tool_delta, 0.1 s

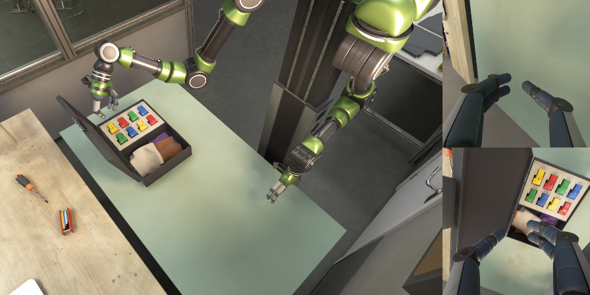R -417 882 749, -8 99 -8, 38 10 92, 36, tips 0 -27 146, 12 26 147, -12 26 147. L 247 1108 494, -50 74 -45, 55 67 50, 18, tips 0 18 146, 12 -17 147, -12 -17 146. Base. Camera 2084, 2 83 55, 100 -3 0

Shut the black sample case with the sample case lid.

R521478460498491521501t500500500i500500500m500500500 L500500500500500500501t500501500i500500499m500500500 B500500500
